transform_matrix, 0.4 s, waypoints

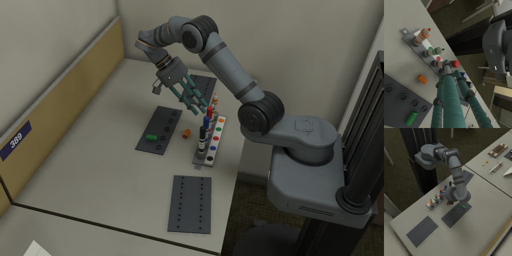R 430 -160 890, -66 6 -75, -75 -17 64, 36. Base. Camera 223 851 1705, 17 -73 -66, -97 -26 3
matrix: 0.091 -0.746 -0.660 0.430 -0.983 -0.172 0.059 -0.160 -0.158 0.644 -0.749 0.890; gripper: 0.036
base: 0.000 0.000 0.000

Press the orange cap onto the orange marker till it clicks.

matrix: 0.431 -0.776 -0.460 0.453 -0.773 -0.581 0.256 -0.169 -0.466 0.245 -0.850 0.873; gripper: 0.033
